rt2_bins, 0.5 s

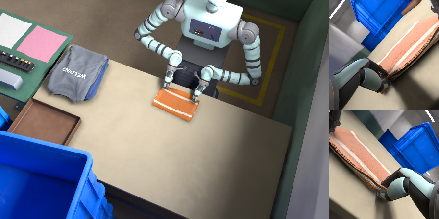R 318 -126 820, 24 -1 -97, 97 -8 24, 4, tips 13 31 105, 17 46 107, 4 48 106. L 335 74 819, 25 -2 -97, -97 7 -25, 2, tips 14 -33 103, 19 -48 106, 3 -47 105. Base. Camera 1431 209 2671, -45 -14 -88, -37 93 5

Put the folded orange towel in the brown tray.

0 131 127 151 128 128 128 255 128 128 128 128 128 128 128 128 128 130 128 153 129 129 128 255 128 128 128 128 128 128 128 128 128 128 128 128
